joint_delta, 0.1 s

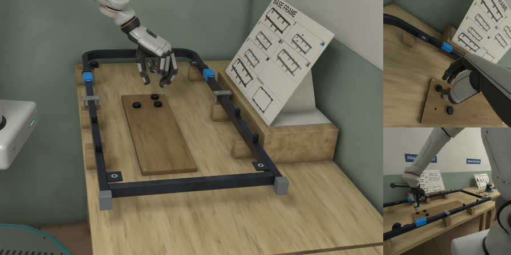R joints -45 16 113 -59 40 72, 531 357 82, -1 -1 -100, 100 -1 -1, 31, tips 22 41 177, 34 93 178, 9 93 178, -14 58 94, -30 56 84. Torso joints 430. Base. Camera 671 -1317 764, 0 89 -45, 100 3 6

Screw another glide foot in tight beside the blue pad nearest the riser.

R500498504495494510500t500499500i500501500m500501500r500500500l500500500 B500500500
